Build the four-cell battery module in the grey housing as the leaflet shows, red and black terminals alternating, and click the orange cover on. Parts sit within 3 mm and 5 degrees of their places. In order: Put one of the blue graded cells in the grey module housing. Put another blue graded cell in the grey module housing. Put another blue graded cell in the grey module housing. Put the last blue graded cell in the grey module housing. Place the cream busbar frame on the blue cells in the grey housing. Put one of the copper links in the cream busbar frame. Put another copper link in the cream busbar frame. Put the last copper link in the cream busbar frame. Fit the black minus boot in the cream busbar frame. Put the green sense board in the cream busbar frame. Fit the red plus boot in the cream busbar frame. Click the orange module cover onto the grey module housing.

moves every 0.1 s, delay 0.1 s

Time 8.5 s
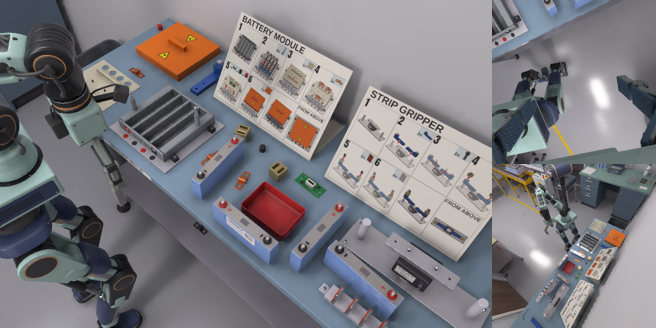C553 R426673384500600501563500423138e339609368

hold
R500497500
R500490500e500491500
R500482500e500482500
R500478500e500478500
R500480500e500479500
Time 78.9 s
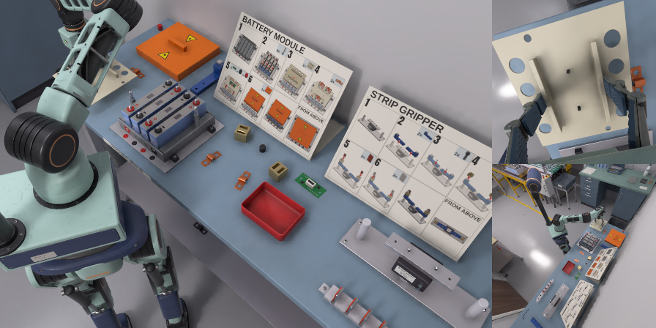C553 R366745539500600500567500574099e423646478

hold
hold
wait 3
R500500501
hold
R500500500
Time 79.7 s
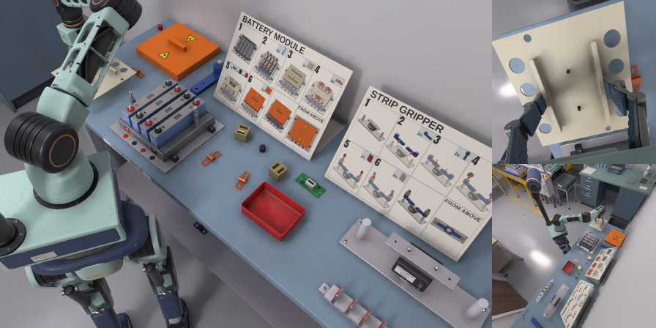C553 R366743539500600500567500574099e423646478

hold
hold
R501490499
R502480498
R507468495
R514462490
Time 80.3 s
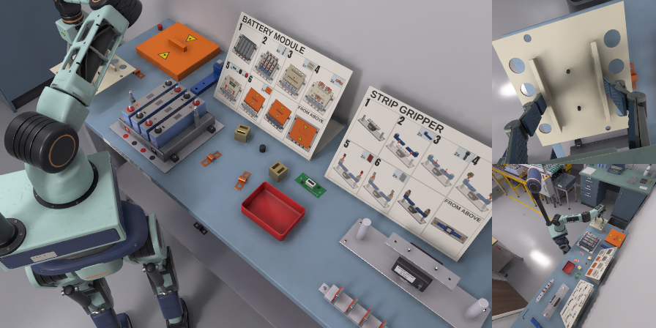C553 R367738538500600500567500574099e424643477

R525466482
R534475475
R539486472
R541495471
R541499470
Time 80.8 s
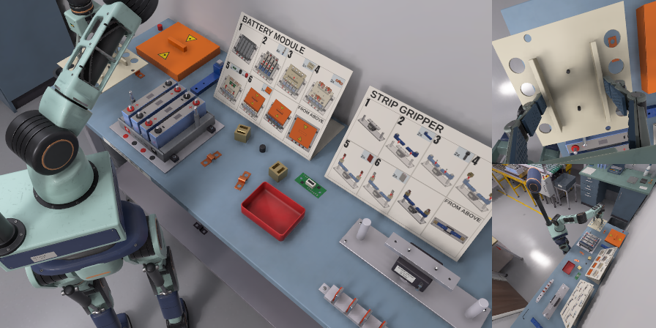C553 R383724526500600501567499574099e437630464

R542500470
R542500470
R542500470
R542500469
R541499470
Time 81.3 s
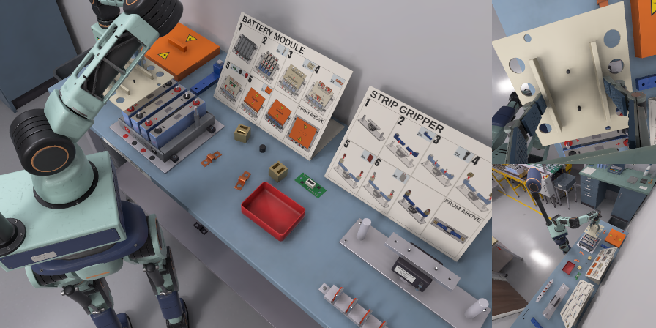C553 R406724510500600501567499574099e453624444

R541500470
R541500471
R536500475499500499500
R530500479e510500473
R521500485
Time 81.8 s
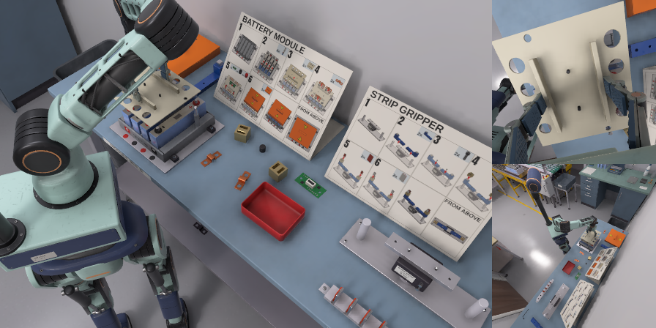C553 R428724495500600501567499574099e463621423

R513500490
R506499495
hold
hold
hold
R501503501
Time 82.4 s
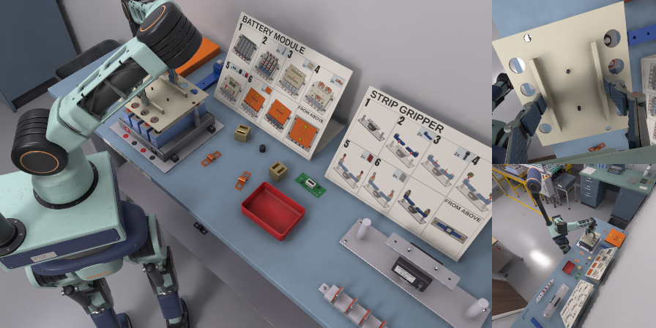C553 R433724491501600500567499574099e465621417

R502505501
R502505501
R501504500
R500504500
R500505500
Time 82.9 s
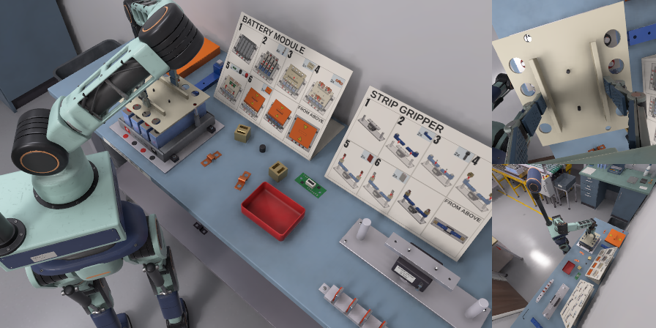C553 R433726492501600500567499574099e465622417

R500506500
R500508500
R499510500
R499511500
R500511500
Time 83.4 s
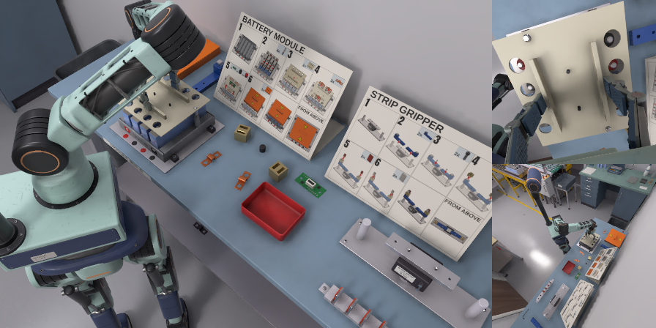C553 R433730492501600500567499574099e466624419

R500510500
R500508500
R500506500
R500504500
hold
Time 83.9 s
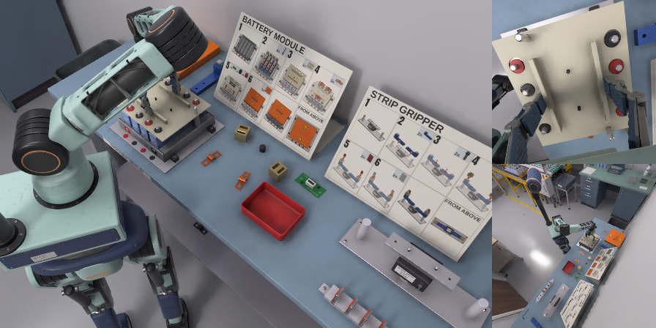C553 R433735492501600500567499574099e467626421

hold
R500502500500500500514
R500502500500500500506
hold
hold
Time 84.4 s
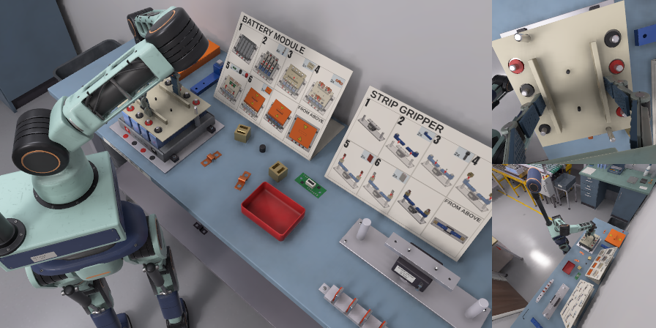C553 R433736492501600500567499574105e467626421

hold
hold
R500493500
R499484501500500500496
R496477507
R492475515500500500487
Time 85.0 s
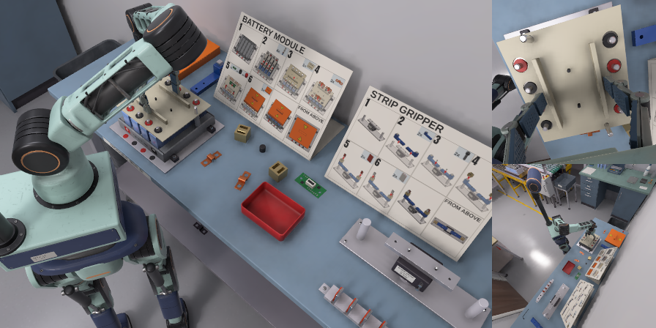C553 R433731492501600501567499574101e466625420

R485480528
R479487539499500500485
R476493545
R475497545500500500485
R476499544
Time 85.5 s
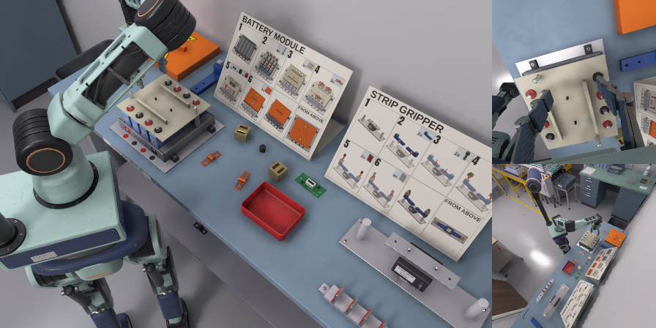C553 R423723511500600499567500574079e460624434

R476500545501499500486
R476501545
R476501545501499500485
R476500545
R475501545502500499485
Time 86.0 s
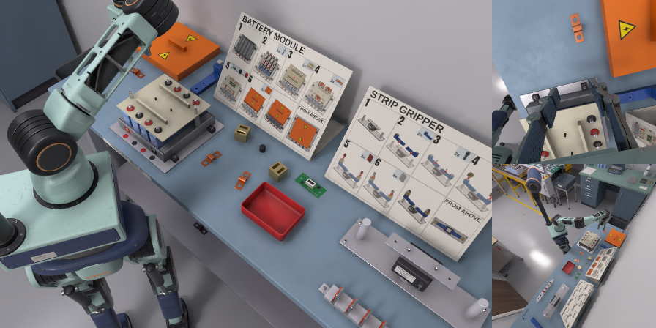C553 R409723535500600499566501575051e448633456

R476505544502500499500
R477511542501499500492
R483525533
R489537523
R495539513
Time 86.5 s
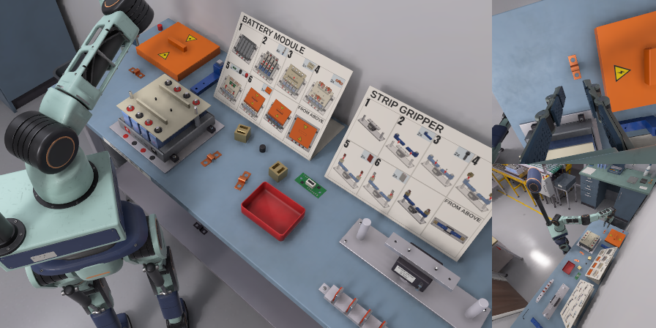C553 R398731556500600498566502575037e431646475

R498536505
R501527501
R501517499
R501508500
hold
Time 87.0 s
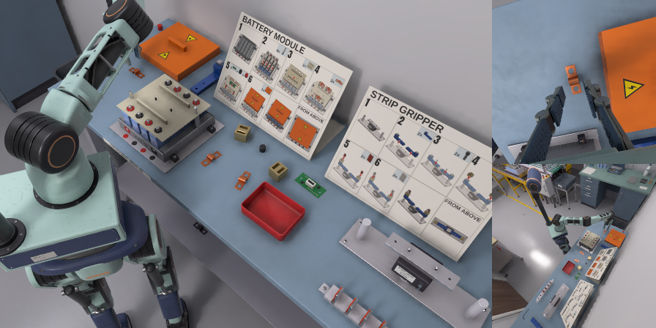C553 R397746558500600499566501575037e428656478

R500500500
hold
R500501500
R500508500
R500516499
R500522499
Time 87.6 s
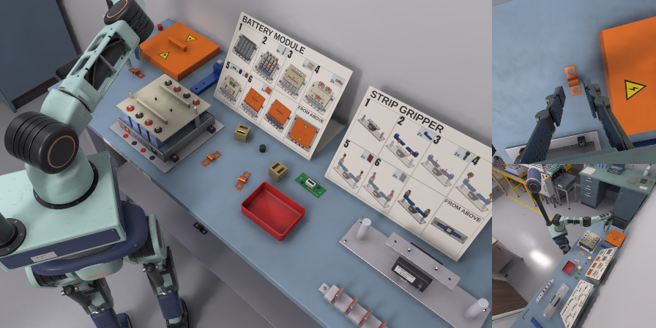C553 R397748558500600500566500575037e428657478

R500523500500501500500
R500520500e496505502
R500514500e496500501
R500506500
hold
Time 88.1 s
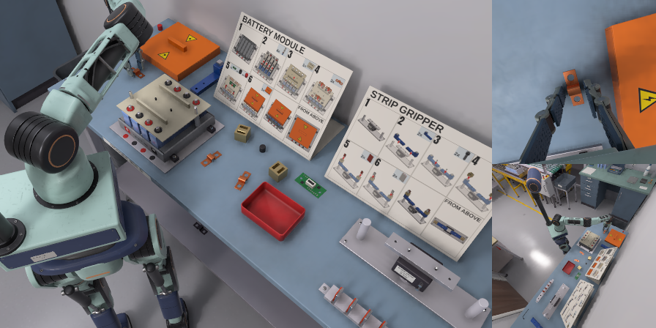C553 R397758558500600500566500575037e427661480

hold
R500500500500500500477
hold
hold
hold
hold
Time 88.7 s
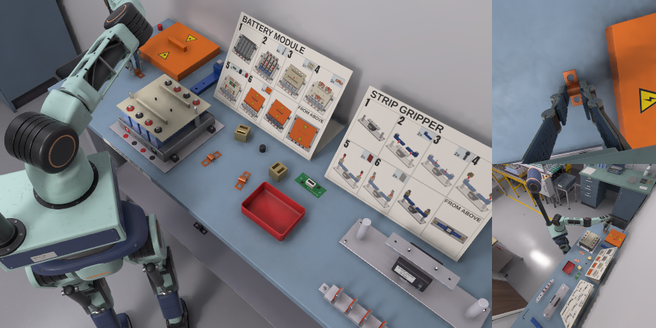C553 R397758558500600500566500575022e427661480

hold
R500495500
R500485500500500500490
R501475500
R501468499
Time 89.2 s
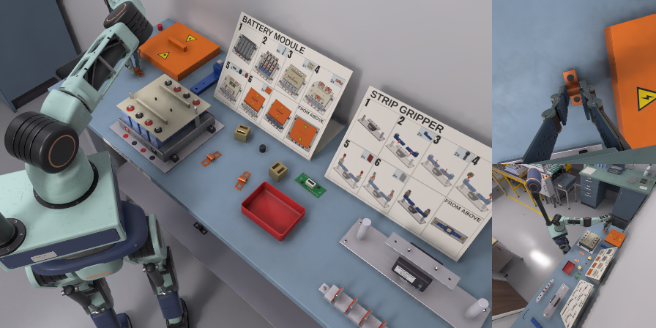C553 R397756558500600500566500575021e427659479

R500469500
R499477500
R499487500
hold
hold
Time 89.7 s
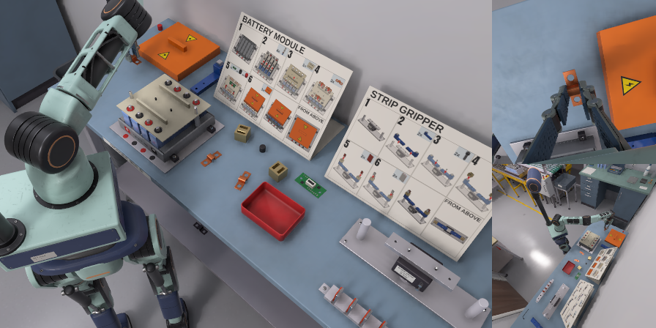C553 R397742557500600500566500575021e428652478

hold
R500490500
R502479498
R507468493
R514463486
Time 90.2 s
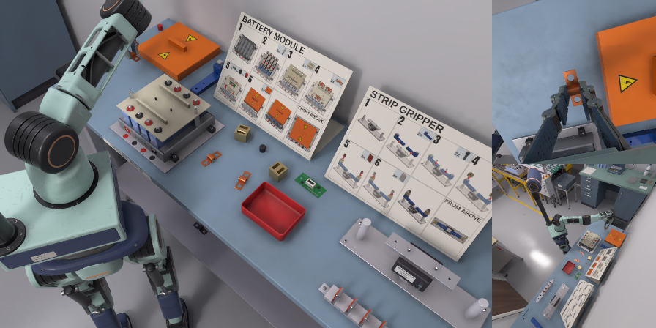C553 R397738557500600500566500575021e428650477

R522467477
R529475469499501500500
R534487464
R535495462
R536499461
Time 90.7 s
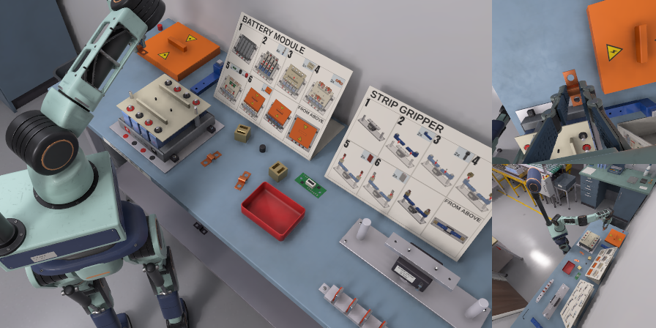C553 R410723544500600501567499574021e442636464

R536500462
R535500462499501500500
R534500463
R531500466
R526500472
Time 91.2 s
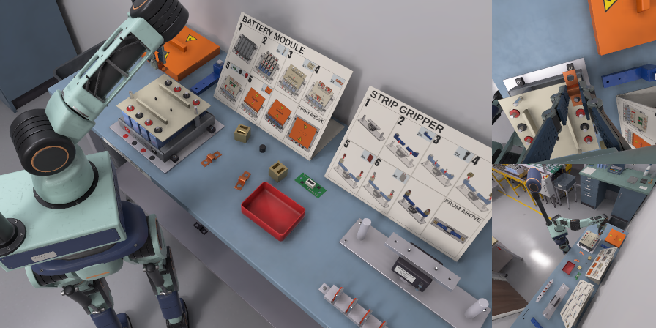C553 R429723523501600501568499574021e456628443

R519500480498501500500
R512500487
R505500494
R502500499
hold
